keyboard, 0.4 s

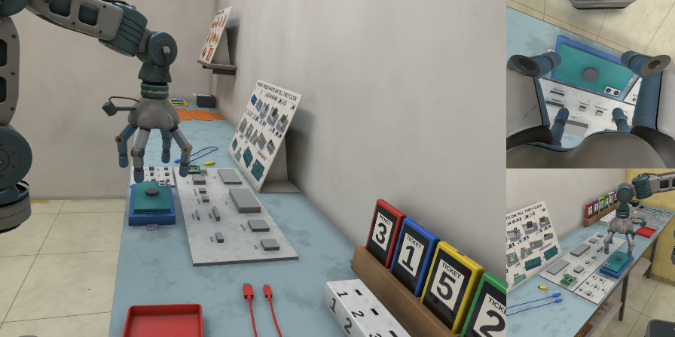R -205 278 785, 0 100 0, 16 0 99, 125, tips 0 -71 158, 73 0 158, 0 73 158, -73 0 158. Camera 389, 3 31 95, 99 -11 0

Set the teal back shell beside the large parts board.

> f36 s3 e17 x33 thumb 0 16 0 index -13 0 0 middle 0 -13 0 ring 13 0 0
